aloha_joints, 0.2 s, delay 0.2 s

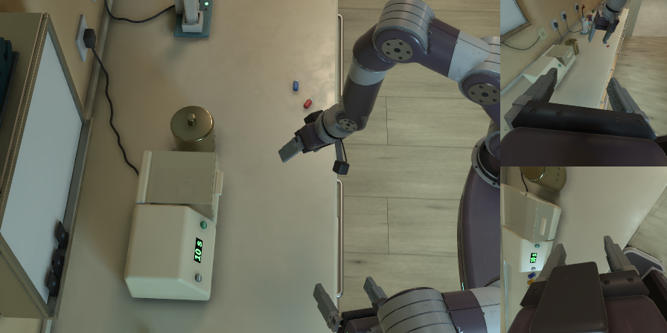R joints 17 30 30 113 1 -21 42, 453 -306 184, 45 -14 -88, -78 -54 -32, 75. L joints 17 31 30 130 -78 -72 149, 364 64 295, 41 -85 -33, -90 -30 -32, 94. Torso joints 937. Camera 455 665 1721, 6 -51 -86, -100 -6 -3
[0.299, 0.543, 0.520, 2.266, -1.362, -1.264, 2.602, 1.00, 0.289, 0.532, 0.518, 1.969, 0.011, -0.372, 0.733, 0.80, 0.937]

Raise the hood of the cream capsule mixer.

[0.300, 0.543, 0.520, 2.266, -1.364, -1.264, 2.602, 1.00, 0.201, 0.779, 0.594, 1.740, 0.007, -0.679, 0.244, 0.76, 0.937]
